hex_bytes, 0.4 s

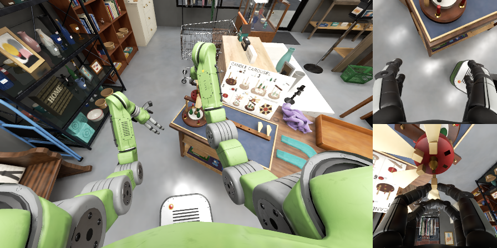R 65 450 617, -1 85 53, -100 1 -4, 7, tips 19 -12 146, 18 11 146, -18 5 145, -18 -5 145. L -193 609 437, 40 89 23, 56 -3 -83, 126, tips 18 74 147, 18 -74 147, -18 -74 147, -18 74 147. Base. Camera 736, 0 82 57, 100 0 0

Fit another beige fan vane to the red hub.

82B805848800800800FFF80080080080081080B800800800800800800800800800800800800000800800800800800800800800800800800800800800800
